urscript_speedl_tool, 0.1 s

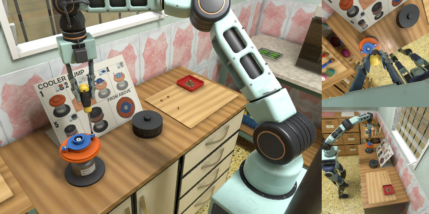R -228 453 693, 0 100 1, 89 0 46, 32. Base. Camera 1637, 2 59 81, 100 -3 0

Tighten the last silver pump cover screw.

speedl(in_tool([0.003, 0.006, 0.000, 0.01, -0.01, 2.04]), a=5)
rq_move(212)
set_base([0.000, 0.000, 0.00])
